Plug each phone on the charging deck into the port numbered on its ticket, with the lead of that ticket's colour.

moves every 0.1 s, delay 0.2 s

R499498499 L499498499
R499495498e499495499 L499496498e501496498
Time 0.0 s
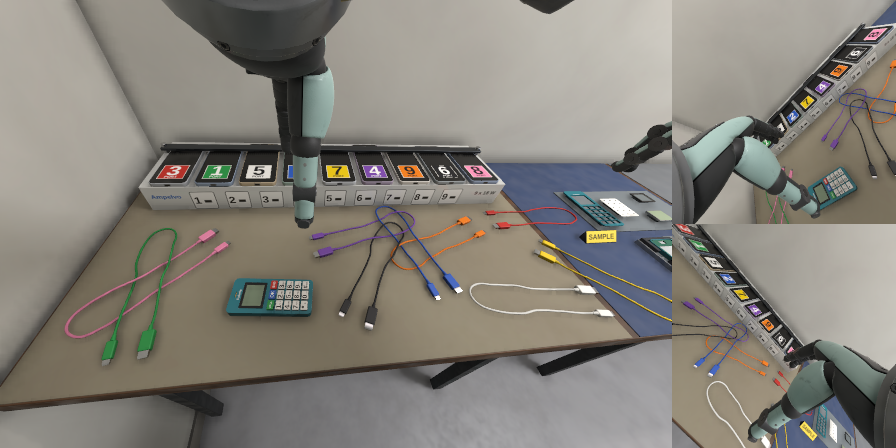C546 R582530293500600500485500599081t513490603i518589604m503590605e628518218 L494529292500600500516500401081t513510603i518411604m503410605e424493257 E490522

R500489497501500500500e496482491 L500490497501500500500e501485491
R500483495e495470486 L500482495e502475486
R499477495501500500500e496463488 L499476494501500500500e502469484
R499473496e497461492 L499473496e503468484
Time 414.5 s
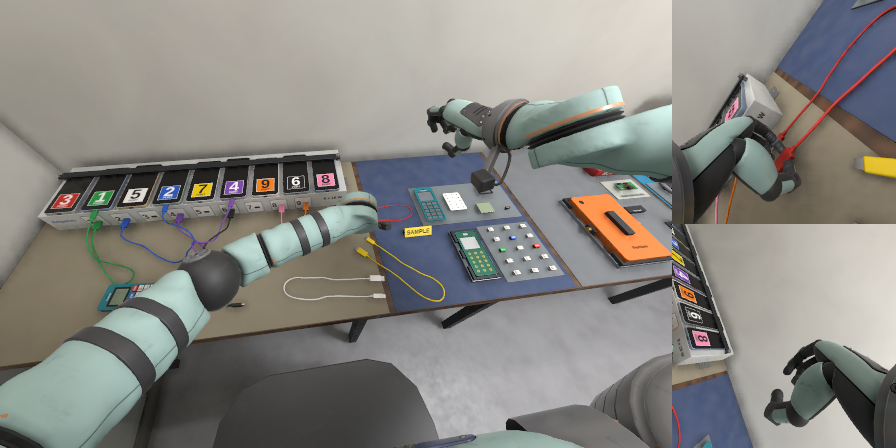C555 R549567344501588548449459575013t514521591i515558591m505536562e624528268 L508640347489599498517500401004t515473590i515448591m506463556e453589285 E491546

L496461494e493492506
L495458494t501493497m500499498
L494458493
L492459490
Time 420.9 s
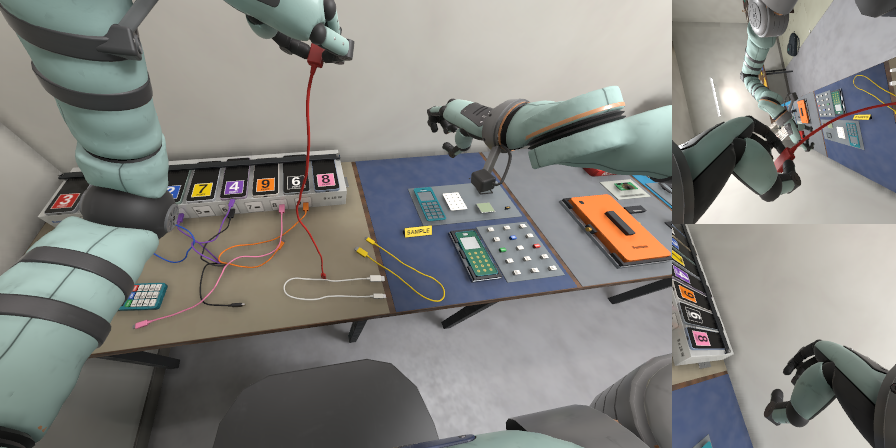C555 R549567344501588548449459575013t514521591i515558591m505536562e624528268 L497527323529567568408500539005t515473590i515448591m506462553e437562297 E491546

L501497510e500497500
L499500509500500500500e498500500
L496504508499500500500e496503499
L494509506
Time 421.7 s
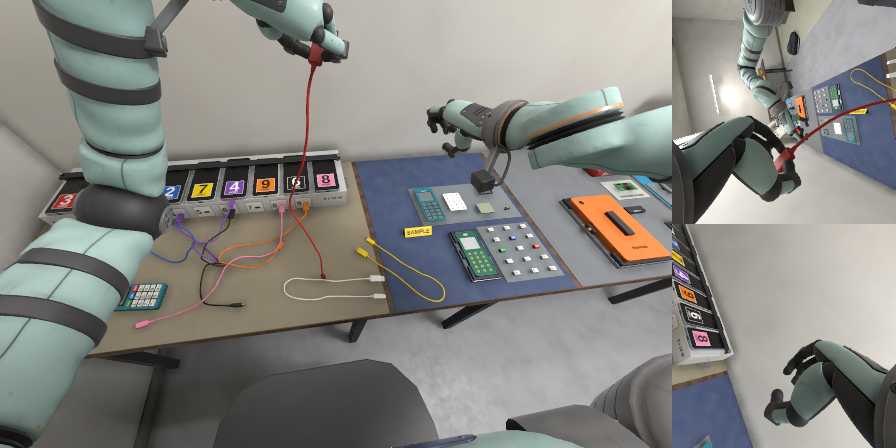C555 R549567344501588548449459575013t514521591i515558591m505536562e624528268 L495531332528569567408501538005t515473590i515448591m506462553e435562297 E491546

L489526498494499502500
L488528496493498503500e491518493
L488530494491498504500e491519493
L489532493491498504500
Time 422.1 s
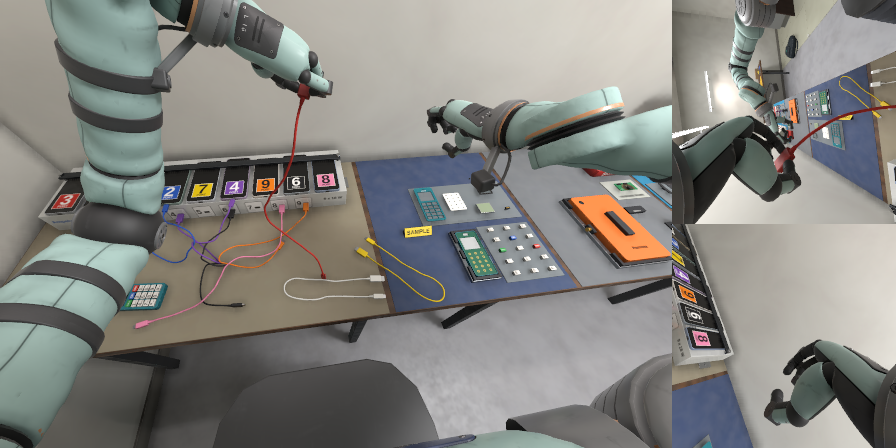C555 R549567344501588548449459575013t514521591i515558591m505536562e624528268 L491543332525575562407500537005t515473590i515448591m506462553e430569295 E491546

L489533493491497503500
L488532493491497503500
L488532493491498503500
L490528494491498503500e493515490
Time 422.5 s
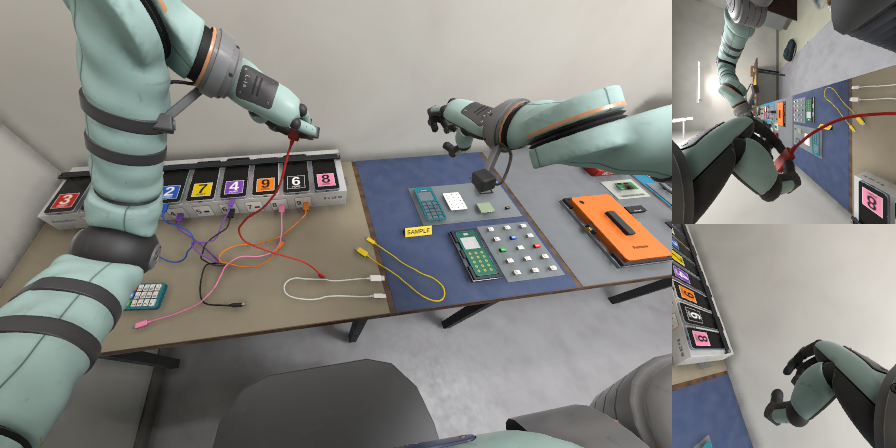C555 R549567344501588548449459575013t514521591i515558591m505536562e624528268 L486557329519583552406500534005t515473590i515448591m506462553e425577291 E491546

L492523495492498503500
L494517496495499502500
L495511497497499501500
L497504498
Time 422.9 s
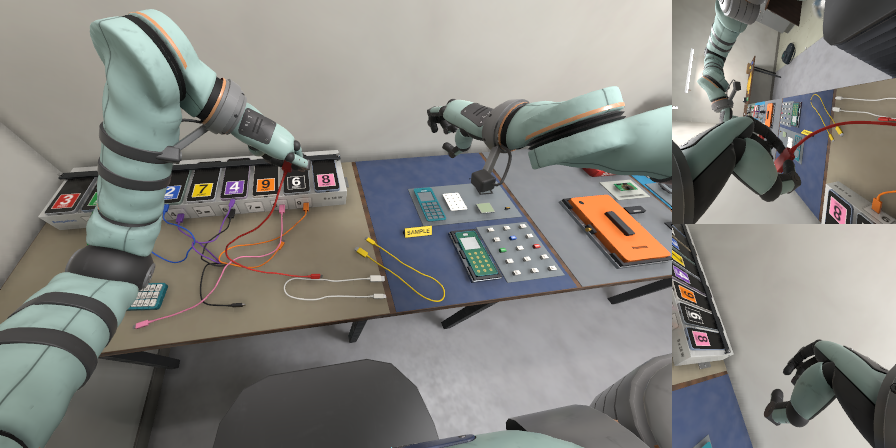C555 R549567344501588548449459575013t514521591i515558591m505536562e624528268 L482570327514590542405500531005t515473590i515448591m506462553e421583287 E491546

hold
hold
hold
hold
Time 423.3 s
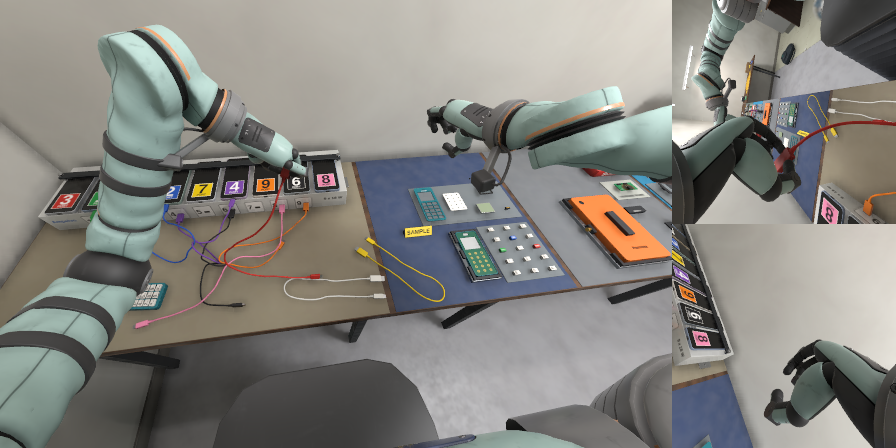C555 R549567344501588548449459575013t514521591i515558591m505536562e624528268 L481572327513591540405500530005t515473590i515448591m506462553e420585285 E491546

hold
B500506500
B500518500
B500530499
B500541499
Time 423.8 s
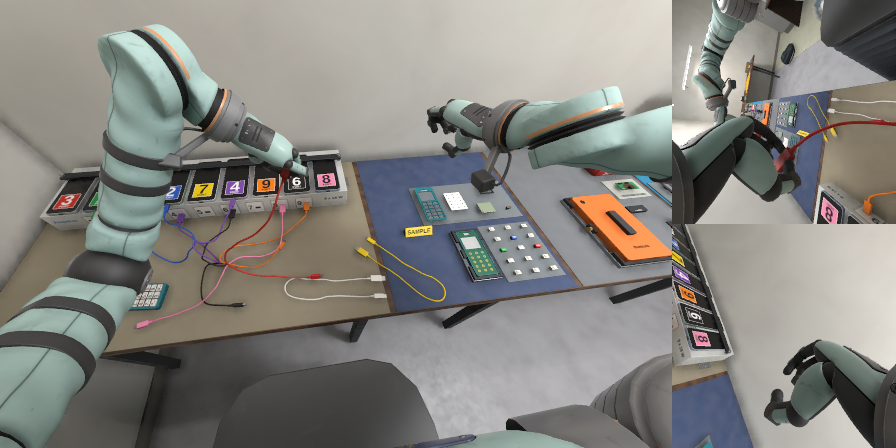C555 R549567344501588548449459575013t514521591i515558591m505536562e623528268 L481572327512591540405500530005t515473590i515448591m506462553e419585285 E491546

B500551499
B500558499
B500561499
B500563499
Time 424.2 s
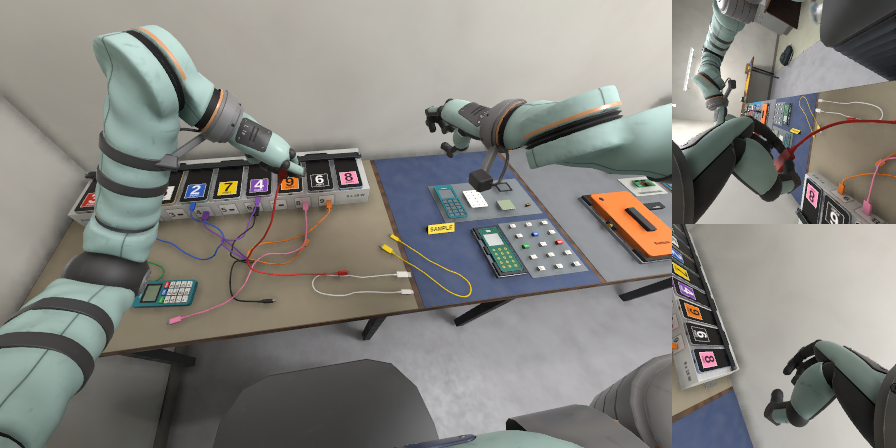C555 R548567344501588548448459575013t514521591i515558591m505536562e626528269 L480572327513591540405500530005t515473590i515448591m506462553e421585285 E491546

B500563498
B500560498
B499554499
B499546500
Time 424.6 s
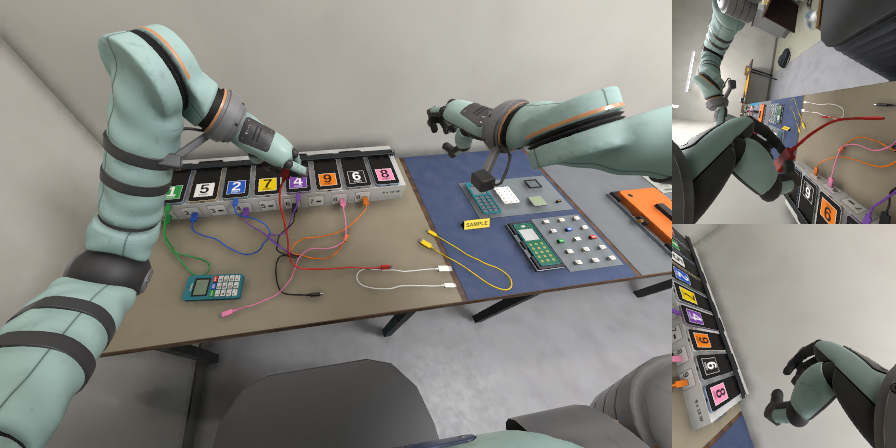C555 R549567344501588548449459575013t514521591i515558591m505536562e628528269 L481572327513591540405500530005t515473590i515448591m506462553e423585286 E491546

B500535500
B500524499
B500511499
hold
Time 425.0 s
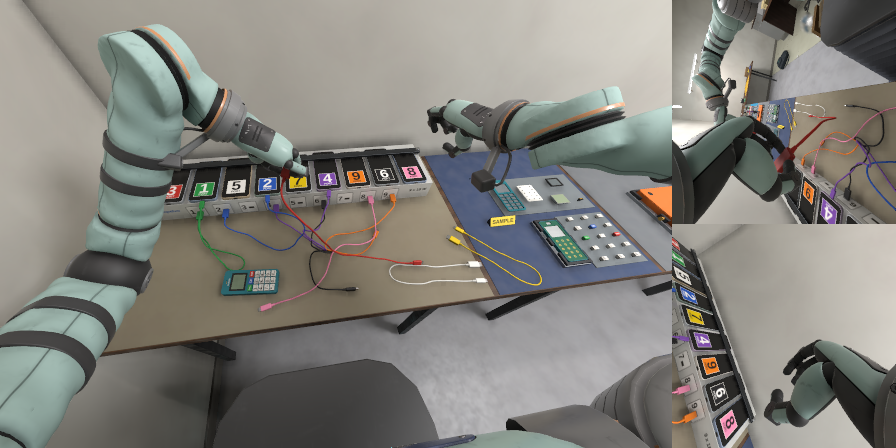C555 R550567344502587548448459575013t514521591i515558591m505536562e627528269 L482572327513590541405501530005t515473590i515448591m506462553e423585286 E492546

hold
hold
hold
hold
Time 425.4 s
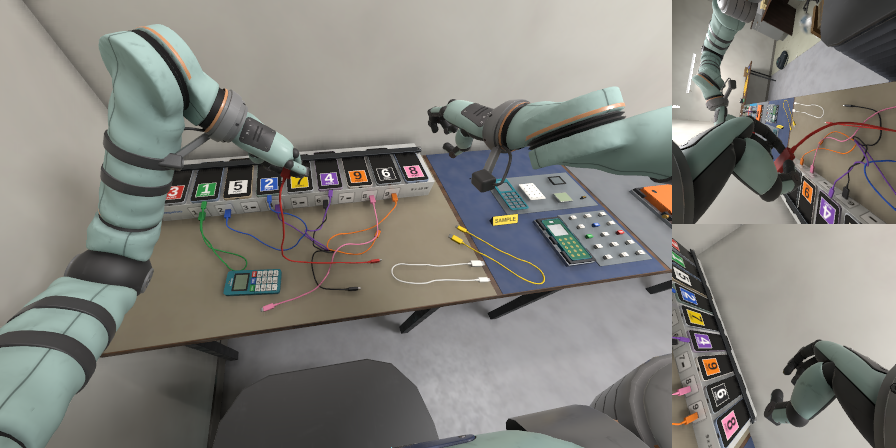C555 R549567344501588548449459575013t514521591i515558591m505536562e623528268 L481572327513591540405500530005t515473590i515448591m506462553e419585285 E491546

hold
hold
hold
hold
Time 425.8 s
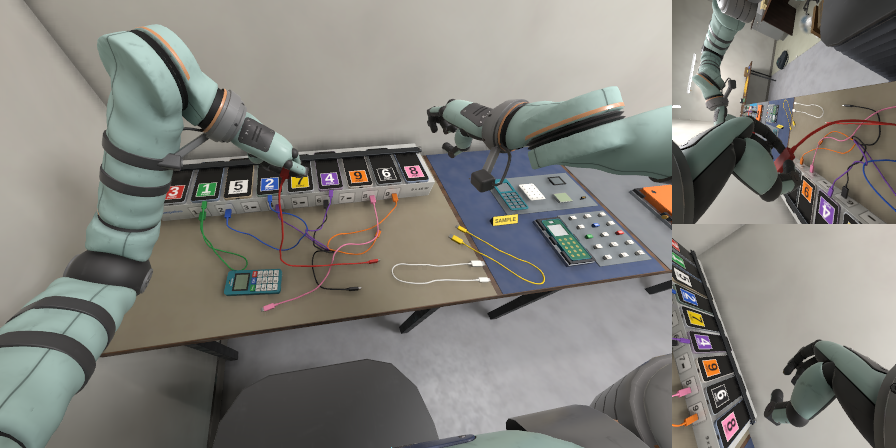C555 R549567344501588548448459575013t514521591i515558591m505536562e625528268 L481572327513591540405500530005t515473590i515448591m506462553e420585285 E491546

hold
R492501498500498499500t500497500i499503500 L495504500499499500500
R485506496500495497500 L491510501498497500500
R475512495500492494500 L486519503497495501500
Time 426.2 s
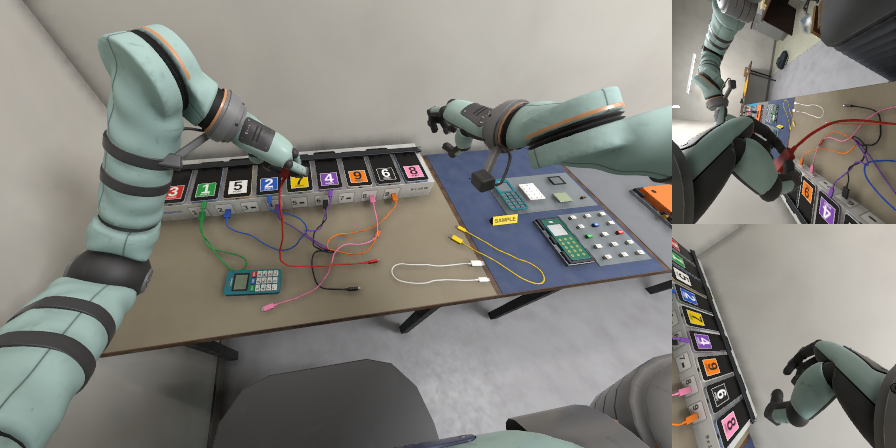C555 R549567344501588548448459575013t514521591i515558591m505536562e624528268 L481573327513591540405500530005t515473590i515448591m506462553e419585285 E491546

R465517494499489493500 L482528504496494501500
R456521492500486491500 L477536506494492501500e496523482
R450524491501483490500 L473541507493490501500e497524480
R448526490501483489500 L472543507493490501500e497523479
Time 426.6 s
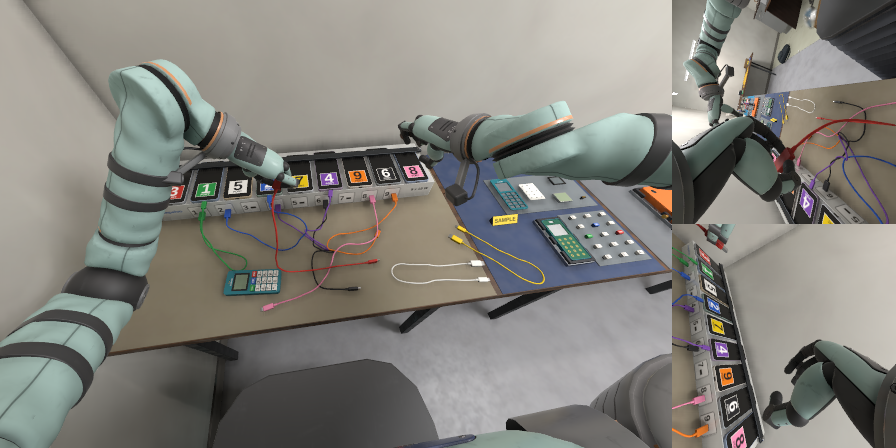C555 R537574343502588548435465567018t514518591i514561591m505536562e620531277 L475583329509593536403501522005t515473590i515448591m506462553e417590281 E491546

R448526490502483490500 L472543507493490501500e499520481
R447526490503483490500 L472543508492489501500t501494498i501508496e501518482
R448527490504484490500 L473543508492489501500e502516484
R449527489505484491500 L473541508493490500500e503513486
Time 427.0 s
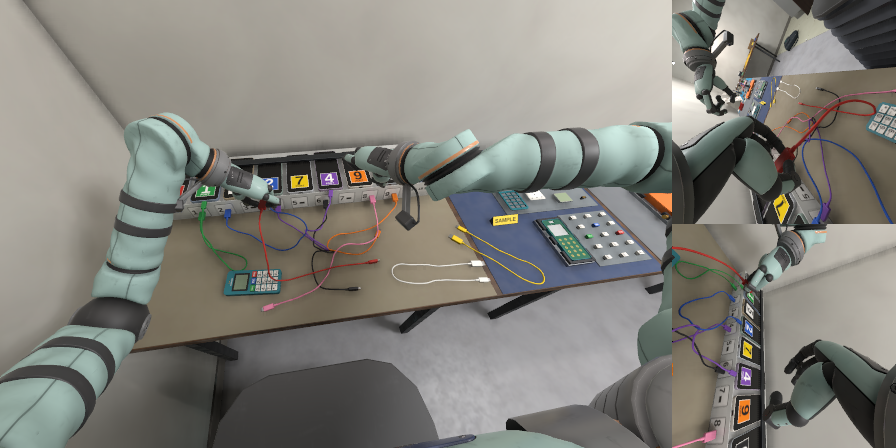C555 R514586339504586550415476547018t514518591i514561591m505536562e607540295 L463603332503597525400501507005t515473590i515448591m506462553e416600272 E491546

R449526489506484492500 L474540508494491500500e505511489
R449526490506484492500 L479536510495492500500
R450527490507484493500e452518515 L485530513496493500500
R450527490508484494500e452517510 L492523517498496500500
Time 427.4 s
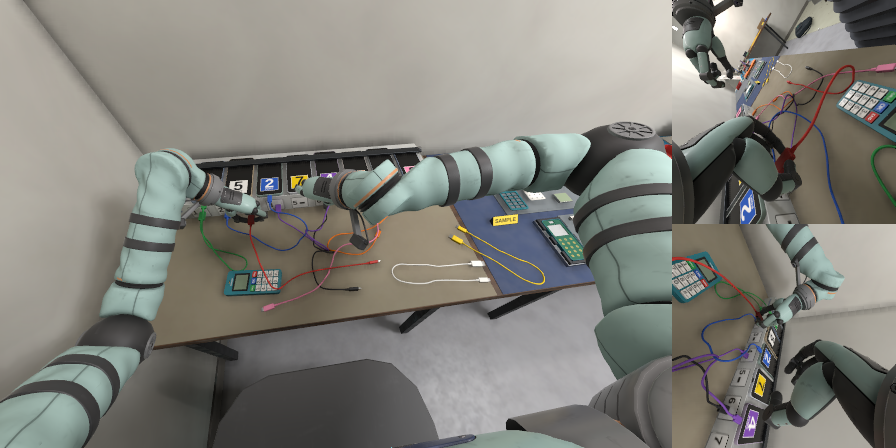C555 R491599335503581558404487524018t514518591i514561591m505536562e587549308 L451622336500599515400502492005t515473591i515449591m506462553e417606265 E491546

R451527491508485494500 L499517519499498500500
R454526493507486495500 L502511518
R458526496507488497500 L504507516
R467525503506491498500 L504503512
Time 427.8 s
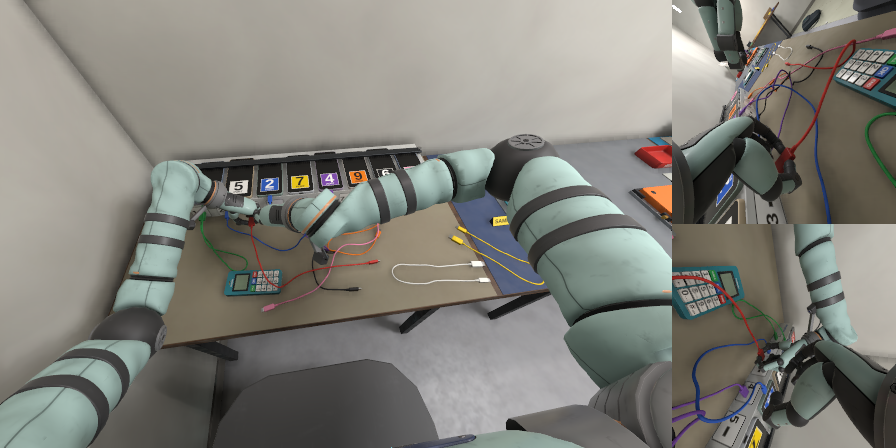C555 R469611332497574567400496500018t514518591i514561591m505536562e566557313 L448633344500599510401502487005t515473591i515449591m506462553e421606268 E491546

R475525509504493499500 L503501507
R484521514 L502499503
R492517516 L501498500
R497511513500500500500
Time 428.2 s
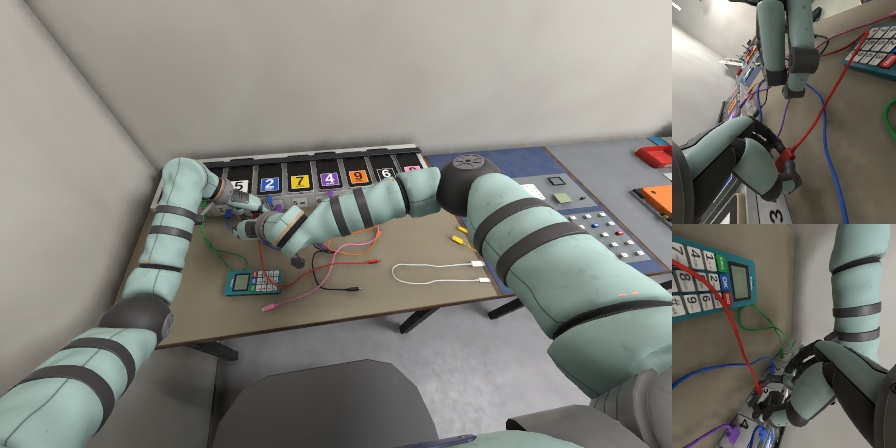C555 R455623335491569571401500486018t514518591i514561591m505536562e551565312 L449635349500599511401502487005t515473591i515449591m506462553e423603272 E491546

R499506509
R500502504
R501500501
hold
